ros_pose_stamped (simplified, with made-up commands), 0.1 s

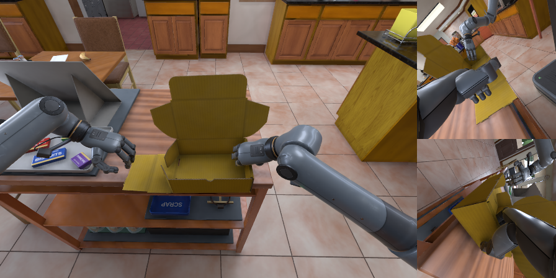R 525 -128 898, 52 -8 -85, 5 100 -6, 10, tips 15 34 123, 25 60 124, 6 61 123, -14 61 120. L 502 276 915, 1 -15 -99, 0 99 -15, 0, tips 81 -76 64, 25 -65 125, 6 -65 125, -14 -66 121. Base. Head 0 45. Camera 131 0 1397, 71 0 -71, 0 -100 0
right_pose: {position: {x: 0.5251, y: -0.1281, z: 0.8984}, orientation: {x: 0.017, y: 0.962, z: -0.035, w: 0.269}}
right_gripper: {position: 0.0100}
right_thumb: {thumb_x: 0.0154, thumb_y: 0.0341, thumb_z: 0.1225}
right_index: {index_x: 0.0247, index_y: 0.0602, index_z: 0.1240}
right_middle: {middle_x: 0.0056, middle_y: 0.0609, middle_z: 0.1231}
right_ring: {ring_x: -0.0138, ring_y: 0.0610, ring_z: 0.1201}
left_pose: {position: {x: 0.5023, y: 0.2761, z: 0.9152}, orientation: {x: 0.000, y: 0.997, z: -0.073, w: 0.007}}
left_gripper: {position: 0.0000}
left_thumb: {thumb_x: 0.0811, thumb_y: -0.0762, thumb_z: 0.0636}
left_index: {index_x: 0.0252, index_y: -0.0651, index_z: 0.1246}
left_middle: {middle_x: 0.0056, middle_y: -0.0651, middle_z: 0.1249}
left_ring: {ring_x: -0.0143, ring_y: -0.0662, ring_z: 0.1210}
base: {forward: 0.0000, left: 0.0000, turn_left: 0.000}
head: {pan: 0.000, tilt: 0.785}

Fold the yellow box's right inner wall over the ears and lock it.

right_pose: {position: {x: 0.5213, y: -0.1233, z: 0.9409}, orientation: {x: 0.016, y: 0.987, z: -0.010, w: 0.162}}
right_gripper: {position: 0.0265}
right_thumb: {thumb_x: 0.0164, thumb_y: 0.0241, thumb_z: 0.1235}
right_index: {index_x: 0.0257, index_y: 0.0692, index_z: 0.1250}
right_middle: {middle_x: 0.0056, middle_y: 0.0699, middle_z: 0.1241}
right_ring: {ring_x: -0.0148, ring_y: 0.0689, ring_z: 0.1211}
left_pose: {position: {x: 0.5024, y: 0.2762, z: 0.9149}, orientation: {x: 0.000, y: 0.997, z: -0.074, w: 0.007}}
left_thumb: {thumb_x: 0.0809, thumb_y: -0.0767, thumb_z: 0.0628}
left_index: {index_x: 0.0253, index_y: -0.0651, index_z: 0.1247}
left_middle: {middle_x: 0.0056, middle_y: -0.0651, middle_z: 0.1250}
left_ring: {ring_x: -0.0143, ring_y: -0.0654, ring_z: 0.1205}
base: {forward: -0.0002, left: 0.0000, turn_left: 0.001}
